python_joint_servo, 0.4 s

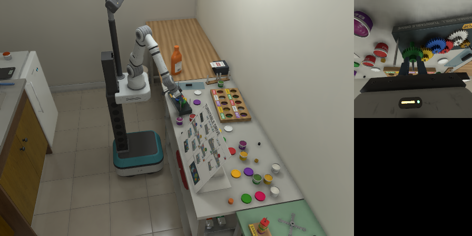R joints 58 18 125 51 35 -107, 388 -338 122, 49 6 -87, -13 99 -1, 20. Torso joints 606. Base. Camera 25 -1991 1462, 14 73 -67, 98 -18 1
arm.servo_j([1.011, 0.317, 2.176, 0.888, 0.605, -1.875])
arm.gripper.move(0.020)
torso.move(0.606)
base.move(0.000, 0.000, 0.000)

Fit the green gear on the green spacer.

arm.servo_j([1.007, 0.319, 2.177, 0.892, 0.602, -1.876])
arm.gripper.move(0.030)
